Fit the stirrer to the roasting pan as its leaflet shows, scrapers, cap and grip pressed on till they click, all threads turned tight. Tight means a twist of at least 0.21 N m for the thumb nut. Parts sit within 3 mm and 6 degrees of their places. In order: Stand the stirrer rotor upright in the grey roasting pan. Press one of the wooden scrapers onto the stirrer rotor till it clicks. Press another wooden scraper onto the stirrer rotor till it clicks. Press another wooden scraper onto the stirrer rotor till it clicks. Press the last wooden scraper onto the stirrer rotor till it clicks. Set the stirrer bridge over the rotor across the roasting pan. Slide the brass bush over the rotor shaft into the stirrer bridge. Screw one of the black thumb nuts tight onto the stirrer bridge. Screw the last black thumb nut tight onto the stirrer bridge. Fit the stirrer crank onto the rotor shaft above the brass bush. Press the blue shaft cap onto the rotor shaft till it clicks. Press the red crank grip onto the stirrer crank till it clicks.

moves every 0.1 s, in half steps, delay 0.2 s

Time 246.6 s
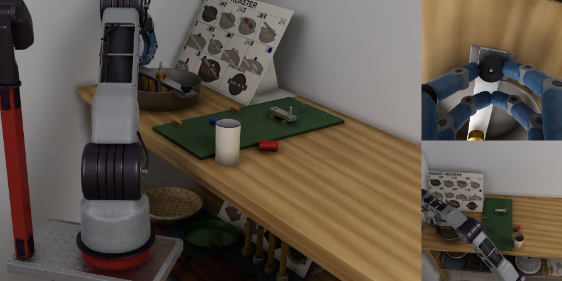C522 R448641744503600495583500556023t518480646i518519646m482505642r482493642e449579653

R483502501500614503500m500498500
R484500505501614502500t501510497i499484494
R483500508501614502500i499484494r500502499
R486500511500614503500i499484494m500499499
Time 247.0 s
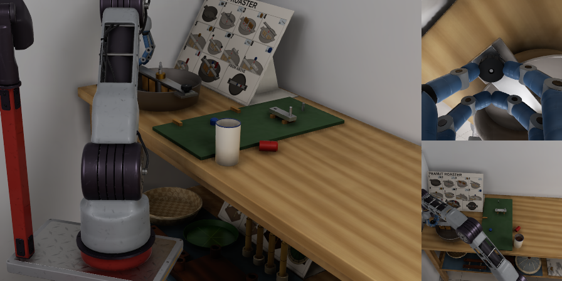C522 R444641744498600493596500473024t518480646i518520647m482506642r482493642e449579653

R490500513500606503500t500509497i499485495r500501500
R494502509501566502500t500507497i499486495m500501500r500499500
R498500504501524502500t500507498i499487496m500501501r500499501
R500500500500504500500i499486496
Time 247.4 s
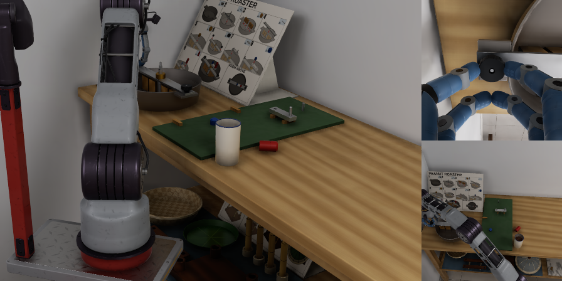C522 R442641746494600496549500413024t518481646i518521647m482506642r482492643e449579653

Rt500508497i499484494m500499499r500501499
R500502500500496500500t500506498i499488496m500499499r500501499
R500502500500490500500t500502499i500496499
R502500499500478500500t500499500i500501500m500501501r500499501
